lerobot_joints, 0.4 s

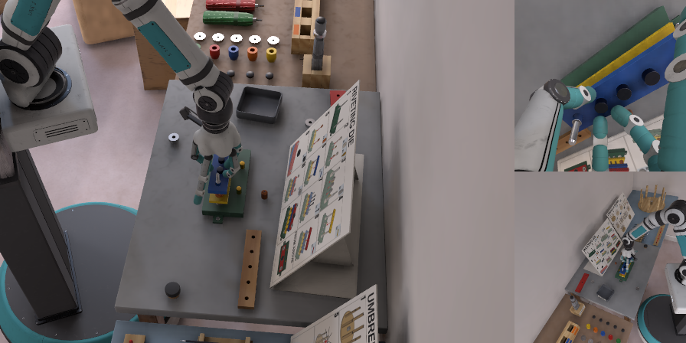R joints 35 21 123 0 35 -11, 413 -247 107, 0 0 -100, 92 -40 0, 27, tips 0 -22 146, 108 -35 134, 13 17 147, -13 18 147, -108 -35 133. Torso joints 686. Base. Camera 191 -1216 1346, 19 59 -79, 95 -31 0
{"j1.pos": 35.0, "j2.pos": 21.5, "j3.pos": 123.5, "j4.pos": -0.3, "j5.pos": 34.9, "j6.pos": -11.3, "grip.pos": 17, "thumb_x.pos": 0.0, "thumb_y.pos": -21.5, "thumb_z.pos": 146.4, "index_x.pos": 107.8, "index_y.pos": -35.1, "index_z.pos": 133.8, "middle_x.pos": 12.5, "middle_y.pos": 17.2, "middle_z.pos": 146.8, "ring_x.pos": -12.7, "ring_y.pos": 17.6, "ring_z.pos": 147.0, "little_x.pos": -108.0, "little_y.pos": -35.5, "little_z.pos": 133.5, "t1.pos": 686.2, "forward.pos": 0.0, "left.pos": 0.0, "turn_left.pos": 0.0}

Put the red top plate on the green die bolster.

{"j1.pos": 34.5, "j2.pos": 15.4, "j3.pos": 122.7, "j4.pos": -0.3, "j5.pos": 41.8, "j6.pos": -10.9, "grip.pos": 19, "thumb_x.pos": 0.0, "thumb_y.pos": -23.6, "thumb_z.pos": 146.4, "index_x.pos": 113.4, "index_y.pos": -37.1, "index_z.pos": 128.5, "middle_x.pos": 13.4, "middle_y.pos": 19.0, "middle_z.pos": 146.8, "ring_x.pos": -13.7, "ring_y.pos": 18.6, "ring_z.pos": 147.0, "little_x.pos": -111.7, "little_y.pos": -36.8, "little_z.pos": 129.7, "t1.pos": 686.2, "forward.pos": 0.0, "left.pos": 0.0, "turn_left.pos": 0.0}
